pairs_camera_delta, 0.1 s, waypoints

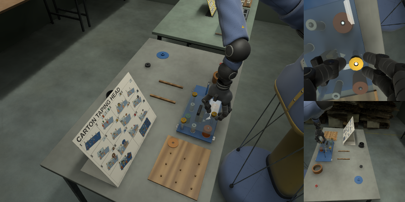R 308 57 1055, 0 68 73, 75 48 -45, 30, tips 0 -27 177, 15 25 178, -15 26 178. Base. Camera 903, 0 -69 -73

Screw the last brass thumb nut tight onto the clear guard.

position x=+0 y=+1 z=-1 rotation rx=+0.0 ry=-16.1 rz=-17.1 grip=+1 thumb thumb_x=+0 thumb_y=+0 thumb_z=+0 index index_x=+0 index_y=-1 index_z=+0 middle middle_x=+0 middle_y=+0 middle_z=+0 | base forward=+0 left=+0 turn_left=+0.0
